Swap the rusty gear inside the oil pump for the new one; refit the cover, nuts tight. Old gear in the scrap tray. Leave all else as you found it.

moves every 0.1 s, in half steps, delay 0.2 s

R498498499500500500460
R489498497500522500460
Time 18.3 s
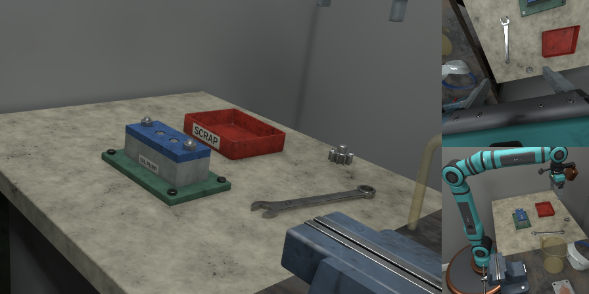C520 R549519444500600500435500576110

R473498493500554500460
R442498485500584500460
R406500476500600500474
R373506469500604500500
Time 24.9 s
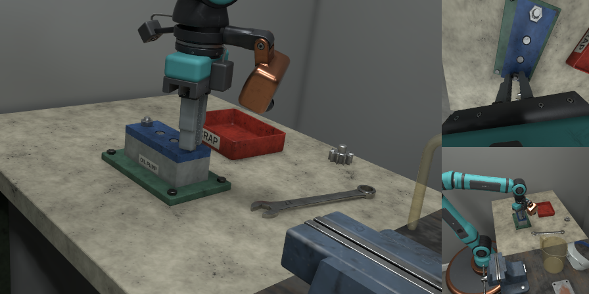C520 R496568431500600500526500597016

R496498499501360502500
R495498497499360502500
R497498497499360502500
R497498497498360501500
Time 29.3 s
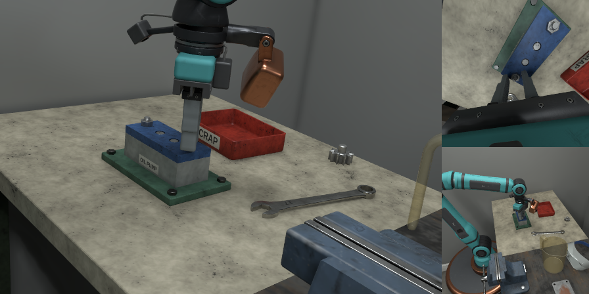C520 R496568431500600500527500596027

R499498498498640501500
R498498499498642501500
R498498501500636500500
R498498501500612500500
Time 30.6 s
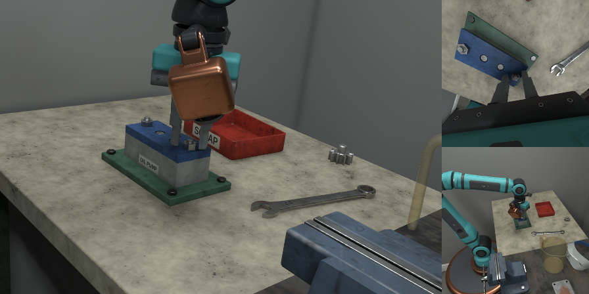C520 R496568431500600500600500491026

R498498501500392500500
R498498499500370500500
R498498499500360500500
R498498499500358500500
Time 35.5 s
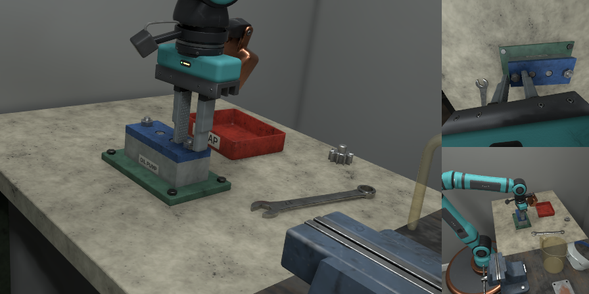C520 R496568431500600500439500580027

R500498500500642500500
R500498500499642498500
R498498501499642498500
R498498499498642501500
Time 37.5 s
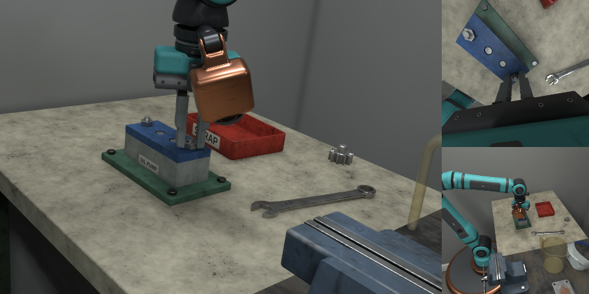C520 R496568431500600500597500525016

R498498499500358500500
R498498499500358500500
R498498499500358500500
R498498499500358500500
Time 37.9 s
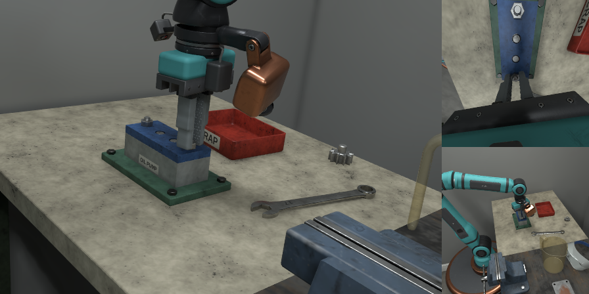C520 R496568431500600500548500587016

R498498499500360500500
R498498499500360500500
R498498499500360500500
R498498499500358500500
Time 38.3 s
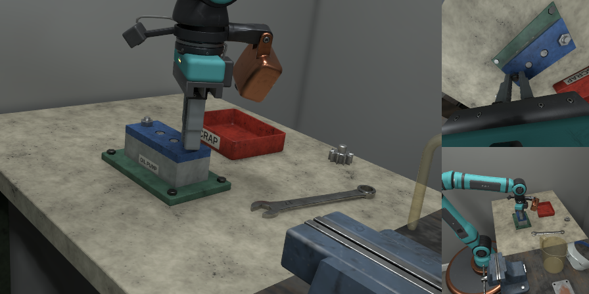C520 R496568431500600500468500595016

R498498499500358500500
R498496499500358500500
R498496499500358500500
R499496498498358501500
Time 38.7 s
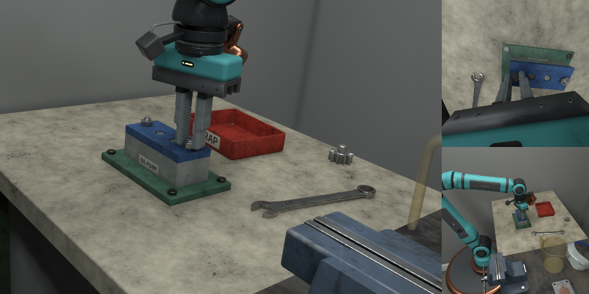C520 R496568431500600500405500532016

R499496498498358501500
R499496498498360501500
R499496498500360500500
R499496498500360500500
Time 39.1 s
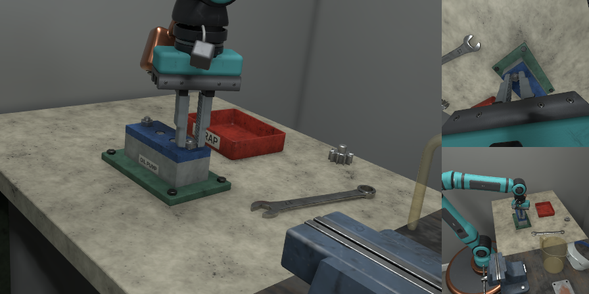C520 R496568431500600500408500461016

R499496498500358500500
R499496498498358501500
R499496498500364500500
R499496498500388500500
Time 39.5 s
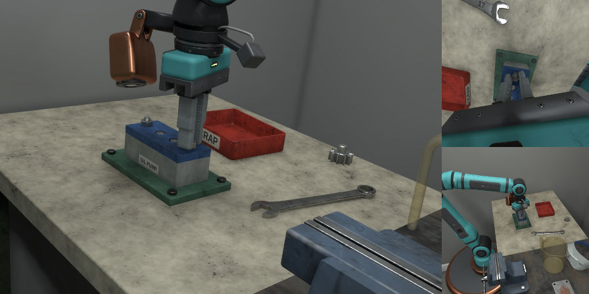C520 R496568431500600500475500403016

R499496498500420500500
R499496498499454498500
hold
hold
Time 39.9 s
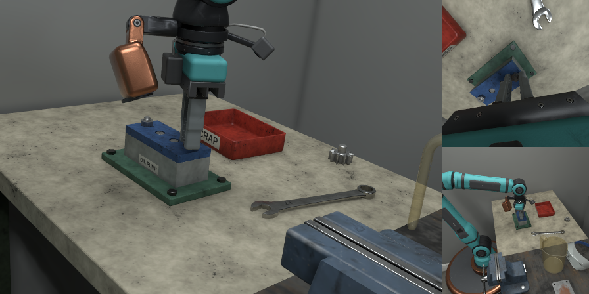C520 R496568431499600500536500407016

hold
hold
R500498500500516500511
R500498500500538500500
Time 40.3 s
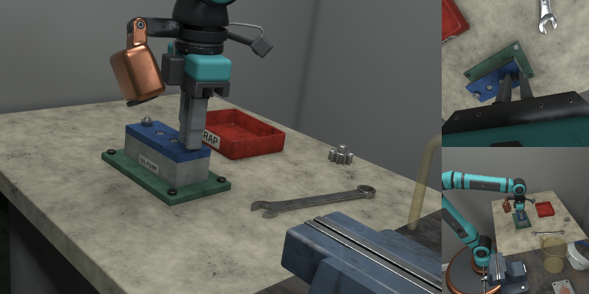C520 R496568431500600500541500409016

R499498498500576500500
R498498499500608500500
R498498499500630500500
R498498501500638500500
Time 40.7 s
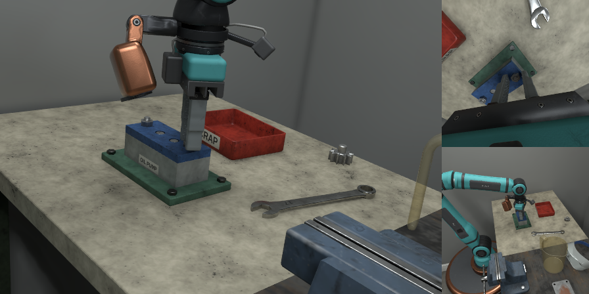C520 R496568431500600500516500401027

R500498500500642500500
R499498498500642500500
R499498498500642500500
R498498499500642500500
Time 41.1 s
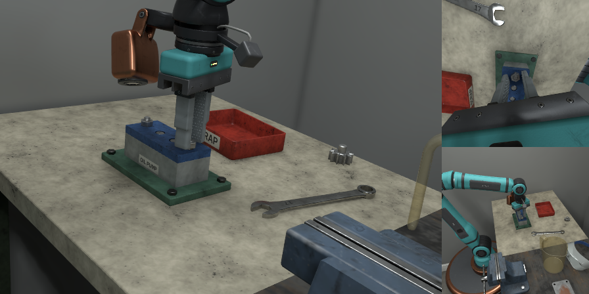C520 R496568431500600500441500420027

R498498499500642500500
R498500499502642499500
R499500498502640499500
R500498500499640498500
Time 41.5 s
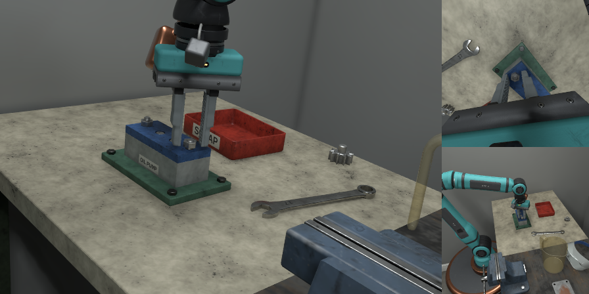C520 R496568431499600499401499489027

R500498500500640500500
R500498500500642500500
R498498499500642500500
R498498499499642498500
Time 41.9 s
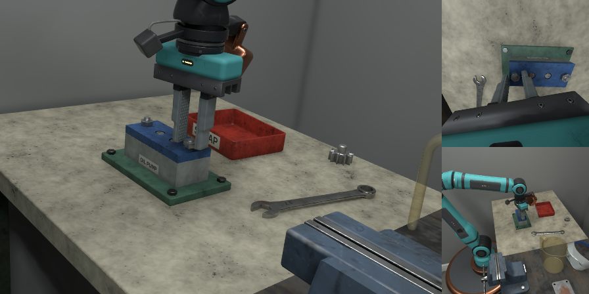C520 R496568431500600500424500565027

R498498499499640498500
R499498498499640498500
R499498498500640500500
R500498500500642500500
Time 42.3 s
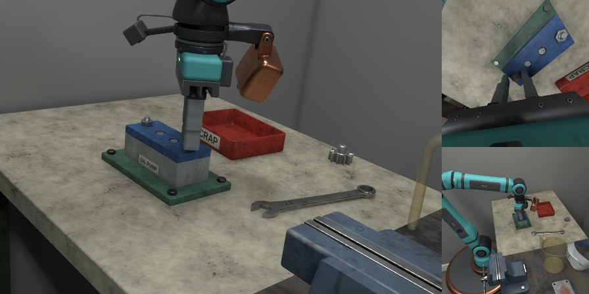C520 R496568431500600500496500600027

R498498501500642500500
R498498501500642500500
R498498499500642500500
R499500498500636500500
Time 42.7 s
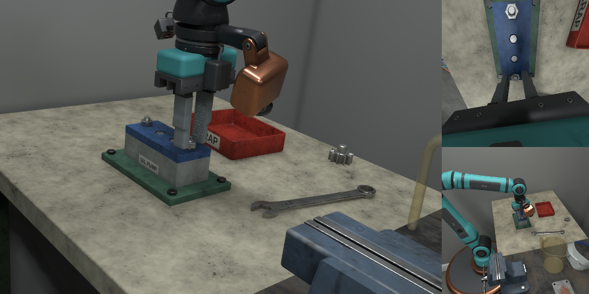C520 R496568431500600500578500563027

R499500498500612500500
R500500500500580500500
R500498500500544500500
R498498501500520500500
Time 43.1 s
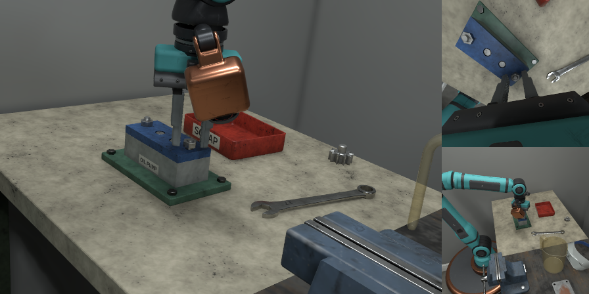C520 R496568431500600500600500504027

hold
hold
R499498498
hold
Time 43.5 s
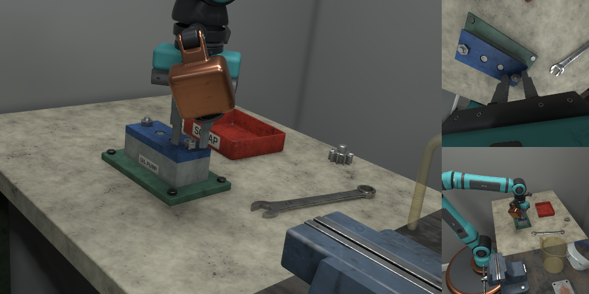C520 R496568431500600500599500490027

R499498498500490500473
R499498498500476500500
R500498500500444500500
R500498500500408500500
R500498500500378500500
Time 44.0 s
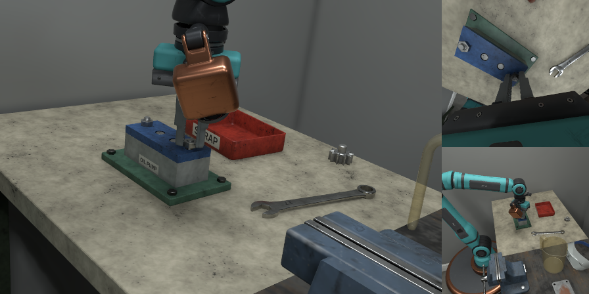C520 R496568431500600500600500498016

R500498500500364500500
R499498498500360500500
R498498499500360500500
R498498499500358500500
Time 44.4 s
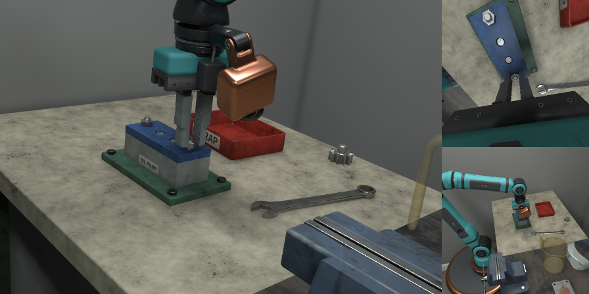C520 R496568431500600500579500561016

R498498499500358500500
R498498499500358500500
R498498499500360500500
R498498499500360500500
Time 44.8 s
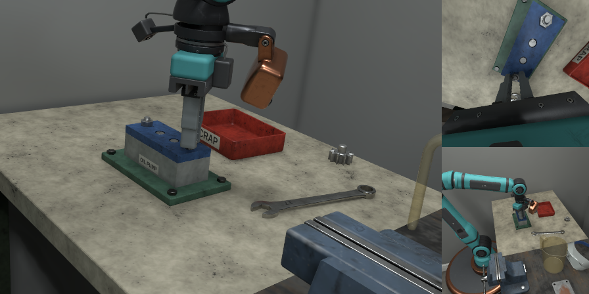C520 R496568431500600500509500600016

R498498499500358500500
R499498498501358502500
R499498498501358502500
R499498498501360502500
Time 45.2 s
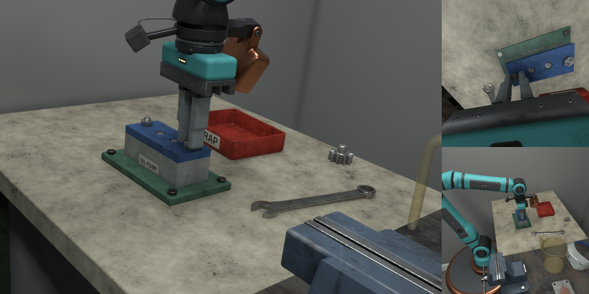C520 R496567431500600500433501574016

R499498498500360500500
R499498498500358500500
R499498498500358500500
R499498498500358500500
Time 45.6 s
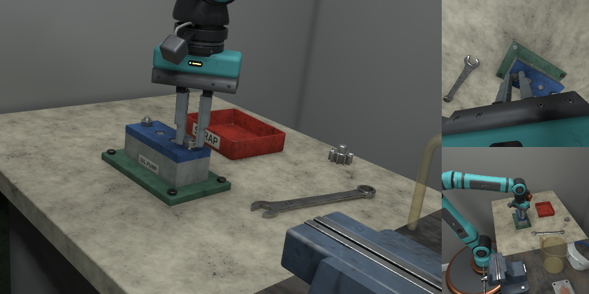C520 R496567431500600500400500502016

R499498498500360500500
R499498498500360500500
R499498498500358500500
R499498498500358500500
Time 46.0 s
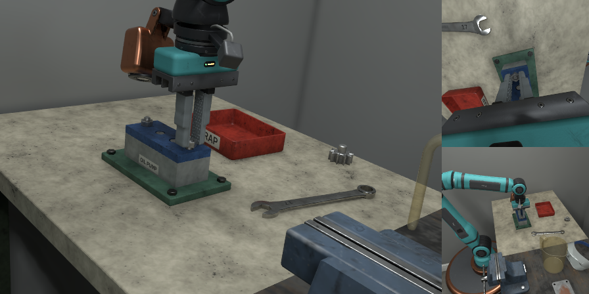C520 R496567431500600500431500428016

R499498498500358500500
R499498498500374500500
R499498498500402500500
R499498498499438498500
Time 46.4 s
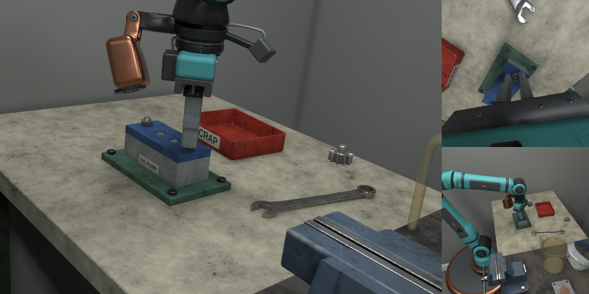C520 R496567431500600500506500400016

hold
hold
R499498498500498500500
hold
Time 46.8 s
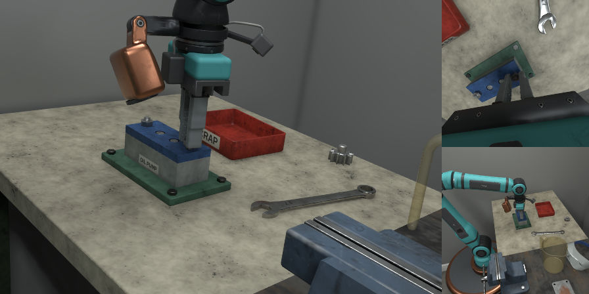C520 R496567431500600500541500409016

hold
R499498498500516500511
R499498498500538500500
R499498498500576500500
R500498500500608500500
R500498500500630500500
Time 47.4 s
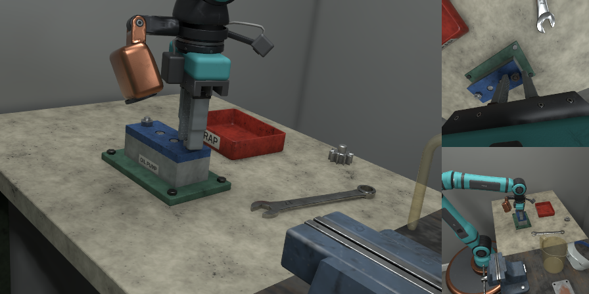C520 R496567431500600500534500406027

R500498500500638500500
R498498499500640500500
R498498499500642500500
R498498499500642500500
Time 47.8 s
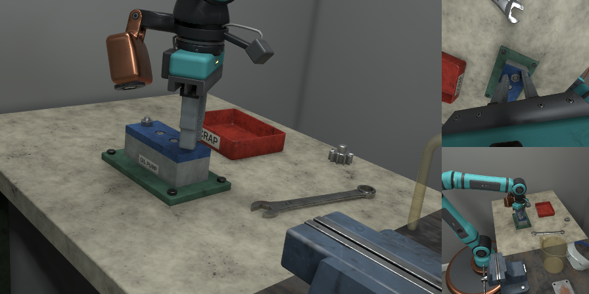C520 R496567431500600500468500405027

R500500500500642500500
R500500500500642500500
R499498498502640499500
R498498499502640499500
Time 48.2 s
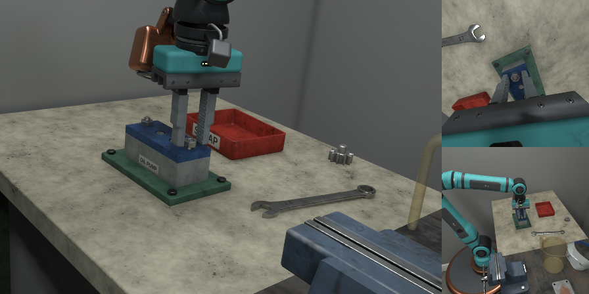C520 R496567431500600499409500459027

R498498499499640498500
R498498499500642500500
R500498500500642500500
R499498498500642500500
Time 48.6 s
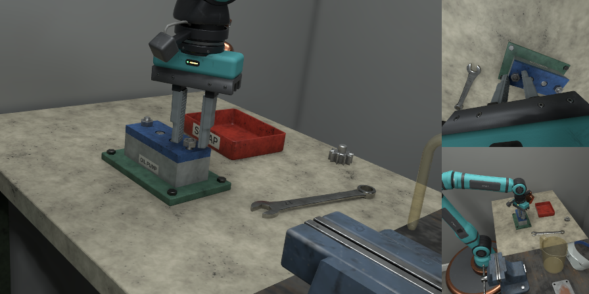C520 R496567431500600500408500539027

R500498500499642498500
R498498499499642498500
R498498501499640498500
R498498499500640500500
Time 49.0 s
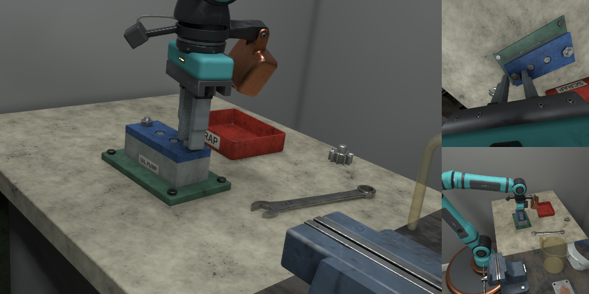C520 R496567431499600500466500594027

R500498500500640500500
R499498498500642500500
R498498499500642500500
R498500499500642500500
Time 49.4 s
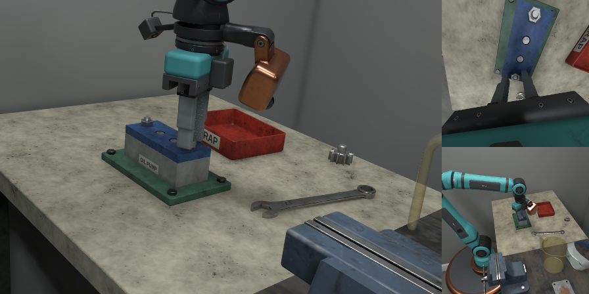C520 R496567431500600500546500589027

R498500501500636500500
R500500500500612500500
R500498500500580500500
R499498498500544500500
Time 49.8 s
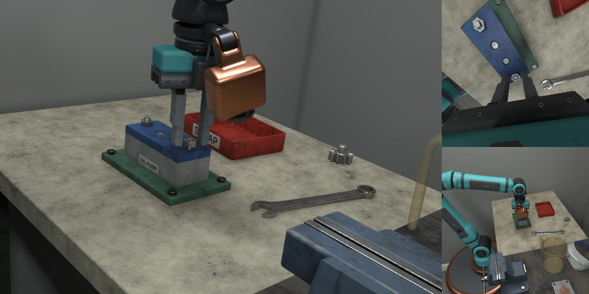C520 R496567431500600500596500527027

R499498498500520500500
hold
hold
R498498501
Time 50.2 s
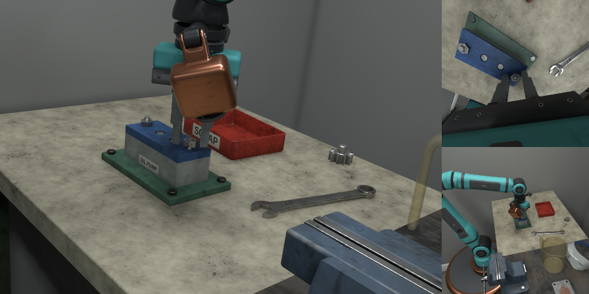C520 R496567431500600500600500491027

hold
R498498501500490500473
R499498498500476500500
R499498498500444500500
R499498498500408500500
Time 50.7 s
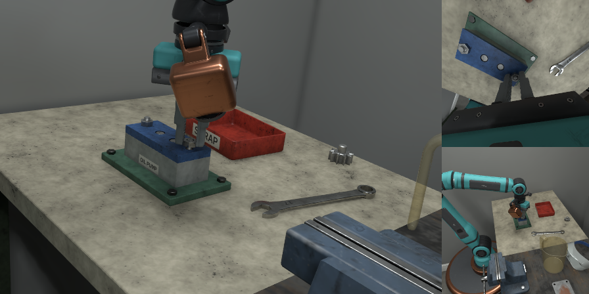C520 R496567431500600500600500493016

R499498498500378500500
R499498498500362500500
R499498498500358500500
R499498498500356500500
